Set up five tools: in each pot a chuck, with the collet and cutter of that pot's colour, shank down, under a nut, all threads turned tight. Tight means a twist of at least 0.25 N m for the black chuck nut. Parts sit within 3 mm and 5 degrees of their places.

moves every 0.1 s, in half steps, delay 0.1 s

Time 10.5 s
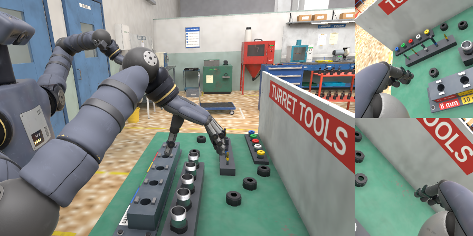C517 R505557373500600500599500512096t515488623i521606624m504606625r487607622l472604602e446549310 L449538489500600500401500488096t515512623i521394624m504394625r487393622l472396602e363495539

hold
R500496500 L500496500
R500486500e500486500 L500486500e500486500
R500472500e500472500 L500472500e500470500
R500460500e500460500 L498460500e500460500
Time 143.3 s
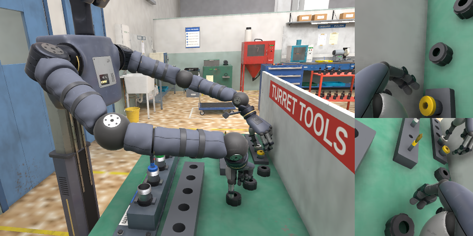C517 R540612413500600500543500590064t515507625i523587626m507587625r490540566l479539560e455550386 L584607482523597510458500591049t515485624i524421625m506421625r490460566l479461560e504539546

R502530502t500504500i500497500m500495500 L504530498t500496500i500505500m500505500
R500528500t500504500i500496500m500495500 L502528500t500496500i500505500m500505500
R500520500t500504500m500495500 L500520500t500496500i500505500m500505500
R498512500t500498500i500496500m500495500 L498510500t499496500i500506500m500505500
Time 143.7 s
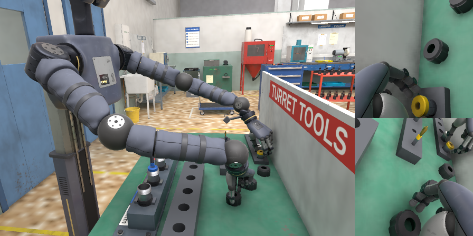C517 R540618413500600500543500590053t515512625i523582626m506580625r490540566l479539560e457551389 L585613481523597510458500591037t516480624i524428625m506428625r490460566l479461560e504542542

Ri500495500m500495500 Lt499496500i500506500m500505500
Rm500495500 Lt500495500i500506500m500505500
Ri500494500m500499500 Lt500501500i500501500m500505500
Ri500494500m500501500 Lt500498499i499502499m500501499
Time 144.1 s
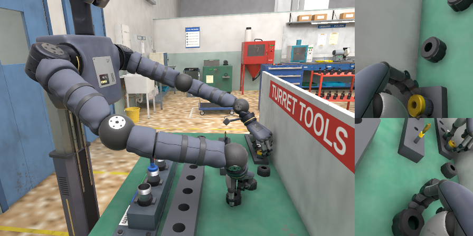C517 R540619414500600500543500590049t515511625i523577626m506574626r490540566l479539560e457552390 L585614481523597510459501591028t515477625i524434626m506434626r490460566l479461560e503543541

R500500500i500494500 L500500500t501490497i499505498m500503498r500500499l500500499
Rt500502500i500498500m500499500 Lt502481495i499509497m500506497r500500497l500500497
Rt501510500i500496499m500494499r500500499l500501499 Lt502478494i499511497m499509497
R500494500t501518498i499493498m500491498r500500497l501500497 L500492500i498511497r500500497l501500497
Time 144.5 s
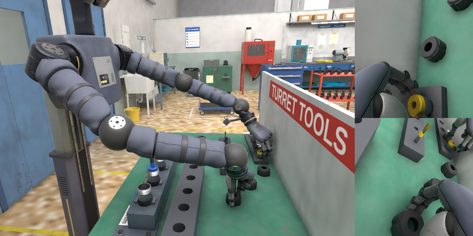C517 R540619414500600500543500590048t515510625i523572626m506575626r490540566l479539560e457552390 L585614481523597510459500591026t515475624i524435625m506435625r490460565l479461559e503543541

R498484500t502522497i499490497m499490497 L500482498r500500497l501499498
R490468500500496500500i499489497r500500497l501501497 L500462500l501499498e510474520
R472452502500492500500t502521496i499486497m500489497r500500497l501501497 L496440500r500500497l500500498
R452440506500486500500m500490497r500500497e462488442 L482432500500506500500
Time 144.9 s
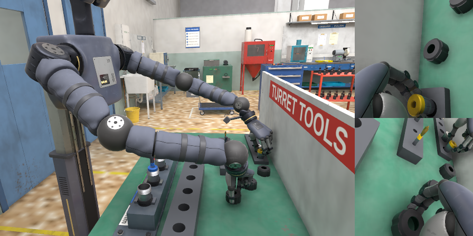C517 R539616413500600500542500591043t515514625i524572625m506571625r490540563l479539557e456551388 L585611481523597510459500591025t515475624i524434625m506436625r490460561l479460555e504541543

R430436509500480500500t501522496r500500497l500500498 L458448496500514500500r500500497l500500498
R422434509500476500500i498488497r500500497l500500498 L434464495500522500500
R418434511500476500500 L412474493500528500500
R418434511502476502500r500501498l500501498 L398478491500534500500t501480495r499499499l500499498
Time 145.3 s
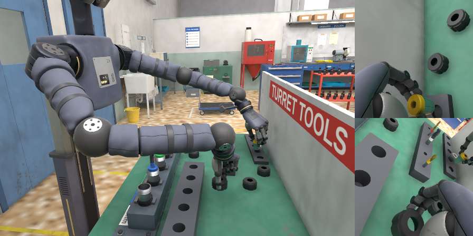C517 R526603415500600500529500596042t515513624i524571625m506570625r491540559l479540554e446549375 L577600480525597508467500594025t515475624i524434625m506436625r491460558l479460553e505536554

R418436511502476502500 L392478491500536500500
R420434511500476502500 L392476491500536502500e486486550
R420434509500476502500r499501499l500501499 L392476489500536502500r500499499l500499499
R420434509502474500500e466470466 L392476489500536502500
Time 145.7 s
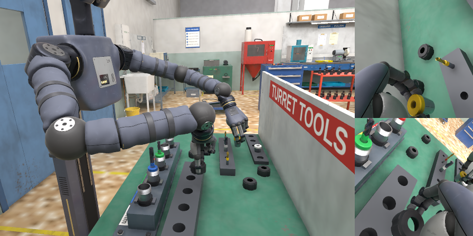C517 R509590417500600499512501599042t514513624i523571625m506570625r491541557l479541552e436545365 L555595478526596502492500600025t515474624i524434625m506436625r490459557l479459551e501534567

R420436509502474500500 L392478489500536502500
R420434511500476502500r500501499 L394476489500538500500r500498499
R418434511500476502500 L394476489500538500500
R422446509502476502500 L394476489500536502500
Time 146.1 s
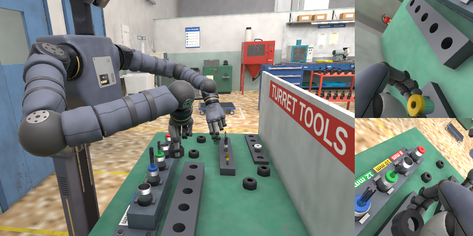C517 R492576419500600500494500600042t514513624i523571625m506570625r490542557l478542551e428539359 L532590476526596495519500598025t514474624i524434625m506436625r490458556l478458551e499532574

R426466509502478502500 L394478489500536502500e498492508
R440484507500482500500 L394478489500536502500e500492504
R460496504500486500500 L394478489500536500500e502496500
R478500502 L396478489500536500500e506498492
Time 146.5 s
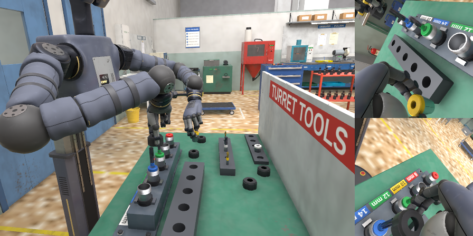C517 R476568421501600500478501598042t514513624i523571625m506570625r490542556l478542551e422536355 L509585473523597488544500590025t514474624i524434625m506436625r490457556l478458551e498531577

R492500502 L398478491500536502500e508498486
L410482491500530502500e508502484
L428492493500524502500e508504482
L452506496500516502500
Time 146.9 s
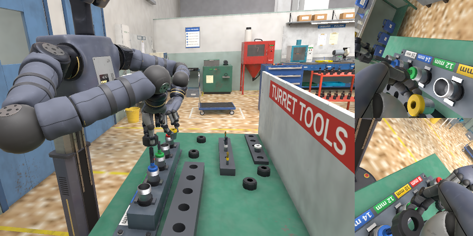C517 R473568421500600500475500597042t514513624i523571625m506570625r490542556l478542551e420535354 L487581471520596483565500576025t514474624i524434625m506436625r490457556l478458551e499531574

L476518498500508500500
L492518498
L498510500
hold
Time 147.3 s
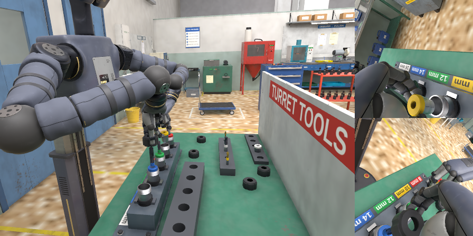C517 R473568421500600500475500597042t514513624i523571625m506570625r490542556l478542551e420536354 L480584470518597482571500570025t514474624i524434625m506435625r490457556l478458551e499533572

R498500500
hold
L500502500
L498508500
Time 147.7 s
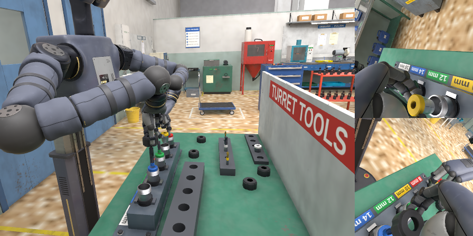C517 R473569421500600500475500597042t514513624i523571625m506570625r490542556l478542551e420536354 L480584470518597482571500570025t514474624i524434625m506436625r490457556l478458551e499533572

L498516500
L498524500
L498528500t500481495
L498528500
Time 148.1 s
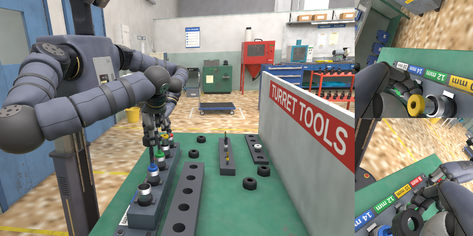C517 R473569421500600500475500597042t514513624i523571625m506570625r490542556l478542551e420536354 L480588470518597482571500571025t514474624i524434625m506436625r490457556l478458551e499535572

L500522500
L500514502
L500508502
L500504502
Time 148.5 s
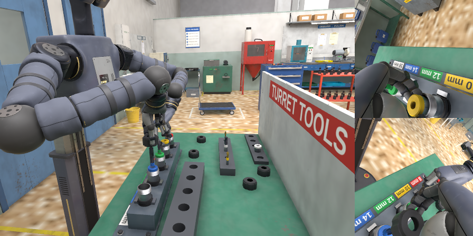C517 R473569421500600500475500597042t514513624i523571625m506570625r490542556l478542551e420536354 L480593470518597481571500570025t513475624i524435625m506435625r490457556l478458551e498537572

hold
Lt503480494m500509496
hold
R500502502 Lt501490498i499506499m500505498
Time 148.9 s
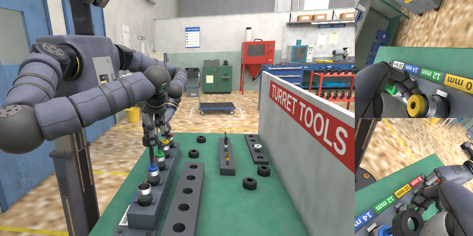C517 R473569421500600500475500597042t514513624i523571625m506570625r490542556l478542551e420536354 L480593470518597481571500570025t513475624i523435625m506436625r490457556l478458551e498537572

R502506502 Lt499500500i500501500m500500501
R502510502 L500502500t499501500i500498500m500498500
R500514502 L500500500t500502500i500497500m500497500
R500524502500498500500 L500498500t500503500i500495500m500496500
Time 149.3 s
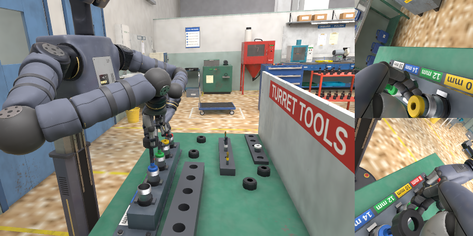C517 R473570422500600500475500597042t514513624i523571625m506570625r490542556l478542551e420536355 L480593470518597481571500570029t513477625i523434625m506434626r490457556l478458551e498537572

R500538500 L500494500t501507500i500492500m500491500r500501502l500501501
R500546500 L502484502t501509500i500488500m500488500r500504504l501503503
R500548500 L508470504500498500500t502507500i500491500r500501505l500501504
R498548500 L526468508500490500500r500501503l500501503
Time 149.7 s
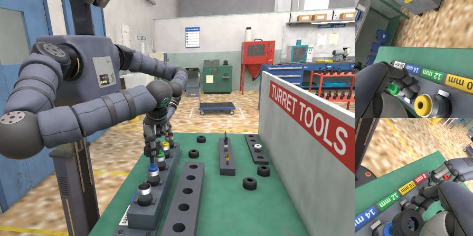C517 R474579422500600500474500597042t514513624i523571625m506570625r490542556l478542551e419539355 L481591470518597482571500570047t514484625i523423625m506423626r490459558l478460553e498537572

R498548500 L550478514500480500500t501501500m501498500r500499505l500501506
R500542500 L574492519500472500500
R500534502 L590502523500466500500e488486528
R500526502 L596508525500464500500r500500502e490486524
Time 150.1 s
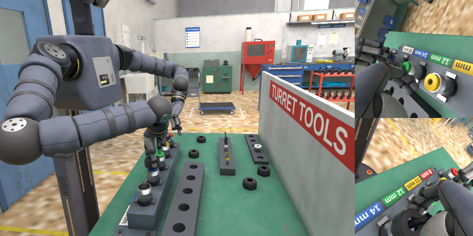C517 R473589421500600500474500597042t514513624i523571625m506570625r490542556l478542551e418542356 L493587473521597485559500581051t515486625i523420625m507420625r490459564l478461559e497533577

R500520500 L598510525500462500500
R500514498 L598510525500462500500r500501501
R500508500 L598510525500462500500r500501501
R500504500500512500500e492492494 L598510525500462500500
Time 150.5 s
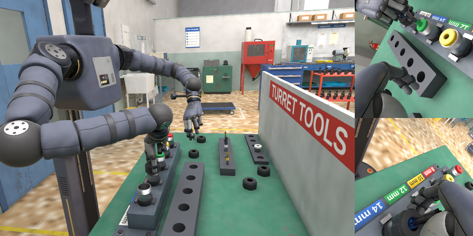C517 R473593422500600500474500597042t514513624i523571625m506570625r490542556l478542551e417544357 L514589479524597491534500594052t515486625i523420625m507420625r490459565l478461559e495532581

R500502500500530500500 L598510525500462498500
R500500500500552500500 L598508525500464498500
R500500500500576500500 L596508525500464498500
R502498500500590500500 L598510525500462498500e510496486
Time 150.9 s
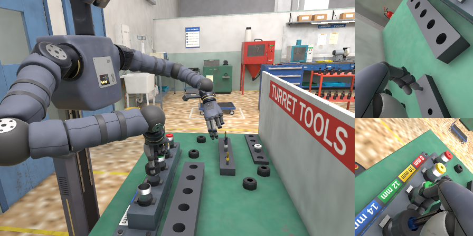C517 R474594422500600500503500600042t514513624i523571625m506570625r490542556l478542551e412542355 L536591485525597498506500600052t515486625i523420625m507420625r490460566l478461559e495532581

R502498498500592498500 L598514523500462498500
R500498500500592498500e444488492 L600520523500462500500
R500498500500594500500e448522508 L598532525500462500500
R500498500500584500500 L598536525500464498500
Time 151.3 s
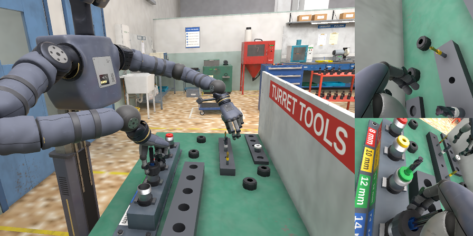C517 R474594421500600500565500576042t513513624i523571625m506571625r490542556l478542551e400538352 L557595490524597505478500598052t515486625i523420625m507420625r490460566l478461559e497532576

R500498500500566498500 L596540525500464498500
R500498500500544498500t505522497r500501500 L592538523500464498500
L584534521502468498500
R500498502 L566526515502474498500
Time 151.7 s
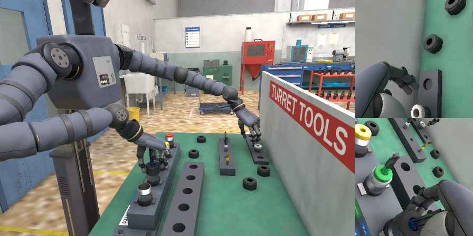C517 R474594421500600501591499542042t512513624i523571625m506571625r490542556l478542551e394544355 L578603496522597512453500588051t515486625i523420625m507420625r490460566l478461559e501536566

L544518510500482498500
L524510506
L508504504500498500500
hold
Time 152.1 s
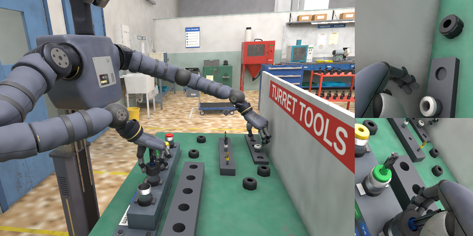C517 R474594421500600500591500542042t513513624i523571625m506570625r490543556l478542551e394544355 L586607498521597514444500583051t515486625i523420625m507420625r490460566l478461559e503538558

Rt505523496
hold
hold
hold
hold
